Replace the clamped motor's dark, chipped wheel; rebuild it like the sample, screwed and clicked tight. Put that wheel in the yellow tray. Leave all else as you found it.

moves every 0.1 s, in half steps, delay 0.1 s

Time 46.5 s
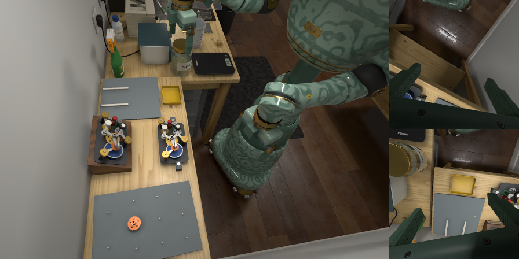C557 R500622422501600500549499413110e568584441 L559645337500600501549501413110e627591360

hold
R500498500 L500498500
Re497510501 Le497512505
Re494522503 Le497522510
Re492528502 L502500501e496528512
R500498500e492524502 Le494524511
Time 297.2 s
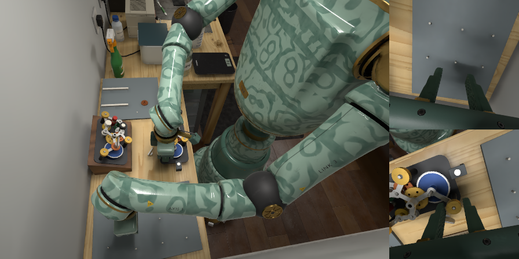C557 R494668334500600500514500401031e504591402 L475662283500600500515500401040e547606285

R500498502502376500500e494492499
R500498502502376502500
R500498500500376502500
R502500500500376500500
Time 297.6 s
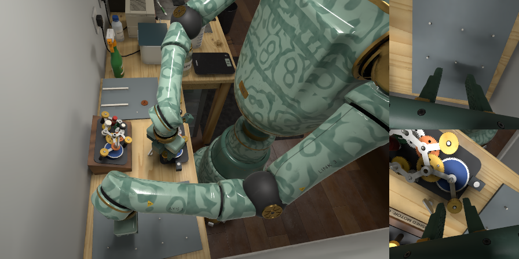C557 R493668334500600500586500450031e503590402 L475662283500600500515500401040e547606285

R502500500502376500500
R502500500502376500500
R500500500500376502500
R500498502500376502500e496492499
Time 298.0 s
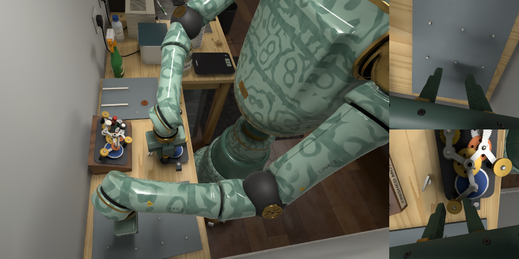C557 R494668334500600500593500536031e503590402 L475662283500600500515500401040e547606285

R500498502500376502500
R500498500500376500500
R500500500502376500500
R500500500502376502500
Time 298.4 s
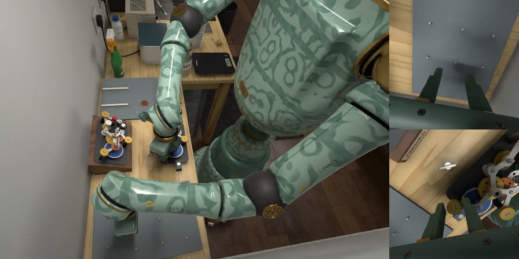C557 R493668335500600500531500595031e503589402 L475662283500600500515500401040e547606285

R500500502500376502500
R500500502500376500500
R500498502500376500500
R500498500500376502500
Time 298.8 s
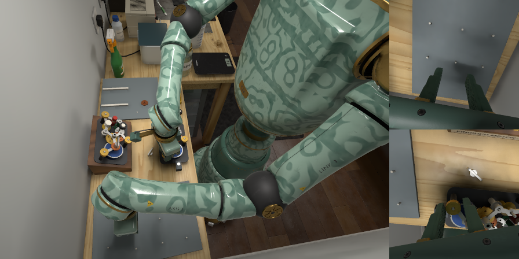C557 R493668335500600500445500584031e503589402 L475662283500600500515500401040e547606285

R500500500500384502500e494494501
R500500502500424500500
R500498500500476500482
R502498500500544500500
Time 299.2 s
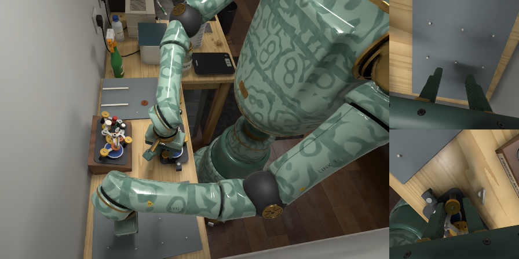C557 R493668335500600500403500526031e502588402 L475662283500600500515500401040e547606285

R500500500500596500500
R498500502500620500500
R498500502500626500500
R498500502500628500500
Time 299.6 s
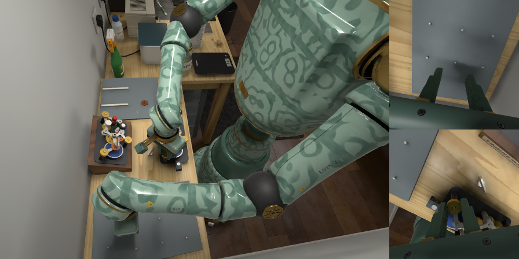C557 R494668335500600500427500568023e503589402 L475662283500600500515500401040e547606285

R498500502500628500500e500496500
R498500502498628500500
R498500502498626500500
R498500502498626500500
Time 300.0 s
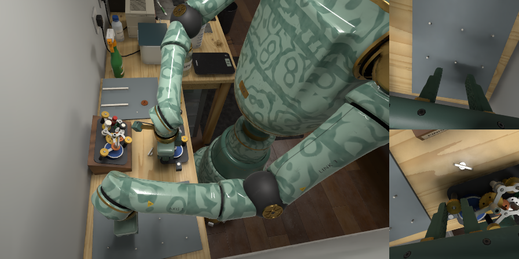C557 R494668334500600500508500600023e503589402 L475662283500600500515500401040e547606285

R498500502500626500500
R498500502500626498500e498498500
R498500502500626498500
R498500500500628498500 L500500500
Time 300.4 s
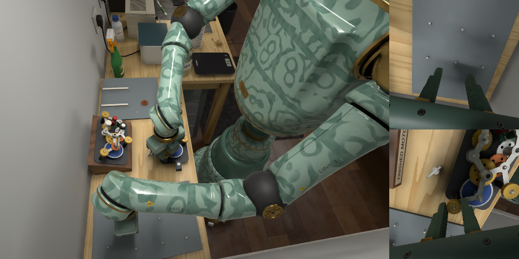C557 R494668334500600500576500565023e503589402 L475662283500600500515500401040e547606285

R500500500500626500500
R500500500500626500500
R500500500500626500500
R500500500498624500500e500498500
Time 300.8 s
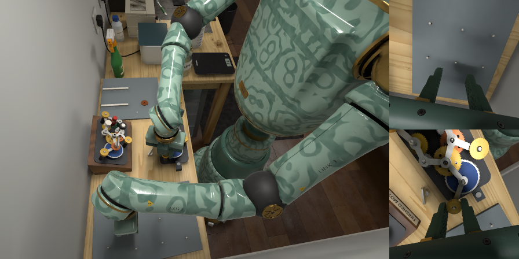C557 R494669334500600500595500469023e504590402 L475662283500600500515500401040e547606285

R500500500498626500500
R500500500498626498500
R500500500498624498500
R500500498498624500500
